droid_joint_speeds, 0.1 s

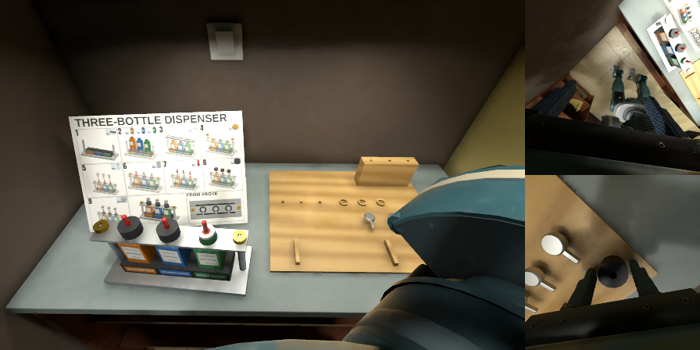R joints 74 121 -115 103 -90 51 -129, 124 -599 24, 0 1 -100, -94 -34 0, 53. L joints -10 140 48 91 -36 110 -142, 331 253 542, 0 0 -100, 0 -100 0, 110. Torso joints 466. Base. Head -35 41. Camera 98 -48 551, 61 -43 -66, -58 -82 0

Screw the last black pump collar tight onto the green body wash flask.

[0.00, 0.00, 0.00, 0.00, 0.00, 0.00, 0.00, 0.69, 0.00, 0.00, 0.00, 0.00, 0.00, 0.00, 0.00, 0.00, 0.000, 0.000, 0.000, 0.00, 0.00, 0.00]
